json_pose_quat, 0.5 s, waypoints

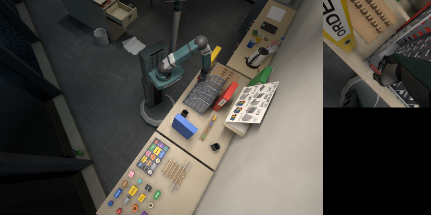R 175 383 913, -55 -25 -80, 73 32 -60, 3, tips 19 53 119, 23 71 99, 5 73 105. Base. Camera 655 -474 2286, -28 23 -93, 57 82 3
{"arm": {"position": [0.175, 0.383, 0.913], "rotation": [0.172, -0.516, -0.795, 0.267], "gripper": 0.003, "thumb": [0.019, 0.053, 0.119], "index": [0.023, 0.071, 0.099], "middle": [0.005, 0.073, 0.105]}, "base": [0.000, 0.000, 0.000]}

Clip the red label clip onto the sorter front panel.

{"arm": {"position": [0.175, 0.382, 0.904], "rotation": [0.175, -0.521, -0.792, 0.264], "gripper": 0.000, "thumb": [0.020, 0.061, 0.114], "index": [0.023, 0.069, 0.099], "middle": [0.005, 0.072, 0.105]}}
